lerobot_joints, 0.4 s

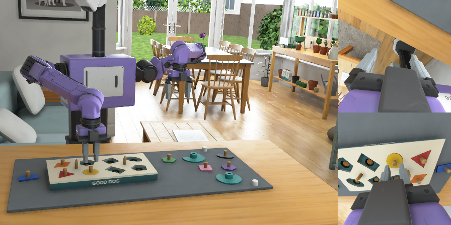R joints 110 27 55 62 -35 -91 57, 636 -231 98, 0 0 -100, -7 -100 0, 26. L joints 168 72 36 131 -23 -116 89, 350 280 228, 0 0 -100, 0 -100 0, 94. Torso joints 804. Base. Camera 1970 -671 658, -84 47 -26, 48 88 5
{"right_j1.pos": 109.5, "right_j2.pos": 26.6, "right_j3.pos": 54.5, "right_j4.pos": 61.9, "right_j5.pos": -34.6, "right_j6.pos": -91.0, "right_j7.pos": 57.2, "right_grip.pos": 28, "left_j1.pos": 167.9, "left_j2.pos": 72.3, "left_j3.pos": 35.6, "left_j4.pos": 131.2, "left_j5.pos": -23.0, "left_j6.pos": -116.4, "left_j7.pos": 88.7, "left_grip.pos": 100, "t1.pos": 804.5, "forward.pos": 0.0, "left.pos": 0.0, "turn_left.pos": 0.0}

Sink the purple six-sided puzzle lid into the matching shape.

{"right_j1.pos": 109.6, "right_j2.pos": 26.5, "right_j3.pos": 54.5, "right_j4.pos": 61.9, "right_j5.pos": -34.5, "right_j6.pos": -91.1, "right_j7.pos": 57.3, "right_grip.pos": 28, "left_j1.pos": 168.0, "left_j2.pos": 72.5, "left_j3.pos": 35.5, "left_j4.pos": 131.2, "left_j5.pos": -23.0, "left_j6.pos": -116.6, "left_j7.pos": 88.7, "left_grip.pos": 100, "t1.pos": 804.5, "forward.pos": 0.0, "left.pos": 0.0, "turn_left.pos": 0.6}
